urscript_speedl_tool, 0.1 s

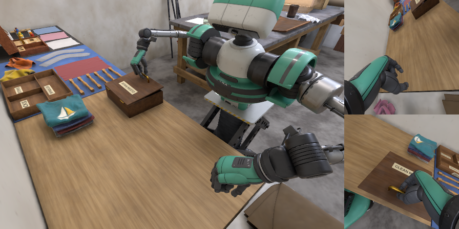R -156 508 973, 30 95 -12, -75 16 -64, 0, tips 14 37 125, 16 56 126, 6 44 74, -9 40 66, -22 39 60. L 138 457 267, -6 100 -6, 87 3 -49, 19, tips 15 -23 125, 15 -71 126, 7 -44 74, -10 -40 66, -21 -39 59. Base. Camera 641, 0 63 78, 100 0 0

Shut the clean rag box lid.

speedl(in_tool([-0.004, -0.002, 0.020, 0.00, 0.00, 0.00]), a=5) # right
rq_move(255) # right
set_thumb([0.000, 0.000, 0.000]) # right
set_index([0.000, 0.000, 0.000]) # right
set_middle([0.000, 0.000, 0.000]) # right
set_ring([0.000, 0.000, 0.000]) # right
set_little([0.000, 0.000, 0.000]) # right
speedl(in_tool([0.000, 0.000, 0.000, 0.00, 0.00, 0.00]), a=5) # left
rq_move(203) # left
set_thumb([0.000, 0.000, 0.000]) # left
set_index([0.000, 0.000, 0.000]) # left
set_middle([0.000, 0.000, 0.000]) # left
set_ring([0.000, 0.000, 0.000]) # left
set_little([0.000, 0.000, 0.000]) # left
set_base([0.000, 0.000, 0.00])
